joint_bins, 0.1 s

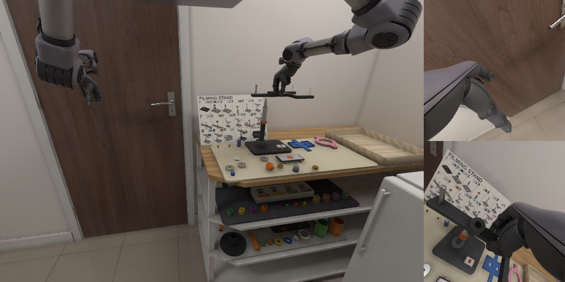R joints -21 59 115 38 -48 26, 424 -470 319, 0 0 -100, 100 3 0, 20, tips 14 27 124, 22 61 126, 5 62 125, -12 43 56, -28 40 51. L joints 21 21 79 22 -64 -4, 592 424 272, 0 0 -100, -100 0 0, 96, tips 15 12 123, 26 -105 124, 5 -106 125, -16 -106 122, -40 -102 103. Torso joints 788. Base. Camera -476 45 471, 90 -18 -38, -20 -98 1

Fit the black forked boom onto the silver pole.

140 121 124 134 119 116 13 128 128 128 128 128 128 128 128 128 128 128 128 128 128 128 128 128 128 128 128 128 255 128 128 128 128 128 128 128 128 128 128 128 128 128 128 128 128 128 128 128
